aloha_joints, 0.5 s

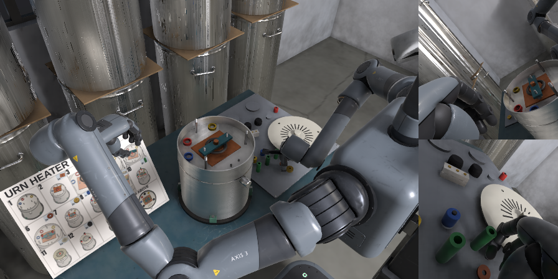R joints 55 53 -102 127 29 -100 155, 397 -167 5, -1 -1 -100, 56 -83 0, 15, tips 17 25 107, 26 68 109, 6 44 75, -13 40 67. L joints 26 63 17 92 115 -99 -47, 523 367 373, 10 -33 -94, -26 90 -35, 20, tips 17 -29 123, 25 -65 125, 6 -65 124, -14 -66 121. Torso joints 620. Base. Camera -51 624 991, 52 -48 -70, -67 -74 0
[0.458, 1.096, 0.295, 1.606, 2.012, -1.734, -0.819, 0.21, 0.017, -0.029, 0.123, 0.025, -0.065, 0.125, 0.006, -0.065, 0.124, -0.014, -0.066, 0.121, 0.957, 0.931, -1.788, 2.217, 0.514, -1.740, 2.710, 0.15, 0.017, 0.025, 0.107, 0.026, 0.068, 0.109, 0.006, 0.044, 0.075, -0.013, 0.040, 0.067, 0.620, 0.000, 0.000, 0.000]

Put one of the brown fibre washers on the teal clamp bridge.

[0.458, 1.095, 0.295, 1.606, 2.012, -1.734, -0.819, 0.21, 0.017, -0.028, 0.124, 0.025, -0.065, 0.125, 0.006, -0.065, 0.124, -0.015, -0.065, 0.121, 0.949, 0.922, -1.793, 2.202, 0.502, -1.732, 2.713, 0.15, 0.017, 0.024, 0.108, 0.026, 0.068, 0.109, 0.006, 0.044, 0.075, -0.013, 0.041, 0.067, 0.620, 0.000, 0.000, 0.000]
